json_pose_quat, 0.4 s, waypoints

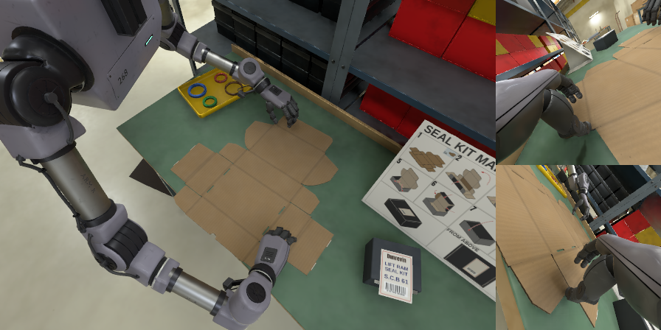R 451 -215 26, 26 32 -91, -8 95 31, 51, tips 15 13 124, 23 79 126, 5 79 125, -14 80 122, -35 80 109. L 372 247 28, 31 -23 -92, -88 30 -37, 50, tips 15 -15 124, 23 -79 125, 5 -79 125, -14 -80 122, -35 -80 110. Base. Camera 475 -432 841, -19 49 -85, 96 26 -6
{"right": {"position": [0.451, -0.215, 0.026], "rotation": [0.137, -0.017, 0.977, 0.161], "gripper": 0.051, "thumb": [0.015, 0.013, 0.124], "index": [0.023, 0.079, 0.126], "middle": [0.005, 0.079, 0.125], "ring": [-0.014, 0.080, 0.122], "little": [-0.035, 0.080, 0.109]}, "left": {"position": [0.372, 0.247, 0.028], "rotation": [0.065, -0.560, 0.805, -0.186], "gripper": 0.050, "thumb": [0.015, -0.015, 0.124], "index": [0.023, -0.079, 0.125], "middle": [0.005, -0.079, 0.125], "ring": [-0.014, -0.080, 0.122], "little": [-0.035, -0.080, 0.110]}, "base": [0.000, 0.000, 0.000]}

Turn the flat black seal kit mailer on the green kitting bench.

{"right": {"position": [0.380, -0.224, 0.026], "rotation": [0.142, -0.017, 0.977, 0.161], "gripper": 0.050, "thumb": [0.016, 0.014, 0.124], "ring": [-0.014, 0.079, 0.122]}, "left": {"position": [0.466, 0.242, 0.028], "rotation": [0.066, -0.559, 0.805, -0.185], "gripper": 0.049, "index": [0.024, -0.081, 0.126], "middle": [0.005, -0.080, 0.125]}}
